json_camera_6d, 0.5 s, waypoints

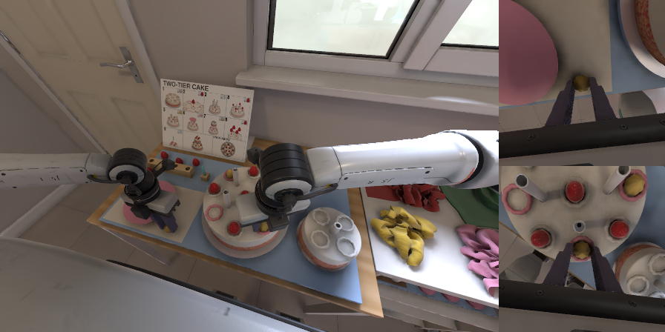R 37 151 433, -3 55 83, 97 -19 16, 36. L -255 189 522, -2 73 69, 96 20 -18, 28. Base. Camera 553, 0 -66 -75
{"right": {"position": [0.037, 0.151, 0.433], "rotation": [-0.249, -0.811, 0.529, 0.968, -0.191, 0.163], "gripper": 0.036}, "left": {"position": [-0.255, 0.189, 0.522], "rotation": [0.271, -0.657, 0.703, 0.962, 0.203, -0.181], "gripper": 0.028}, "base": [0.000, 0.000, 0.000]}

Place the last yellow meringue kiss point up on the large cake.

{"right": {"position": [0.060, 0.131, 0.408], "rotation": [-0.233, -0.815, 0.531, 0.972, -0.178, 0.152], "gripper": 0.036}, "left": {"position": [-0.244, 0.156, 0.487], "rotation": [0.280, -0.656, 0.701, 0.960, 0.209, -0.188], "gripper": 0.024}, "base": [0.000, 0.000, -0.001]}
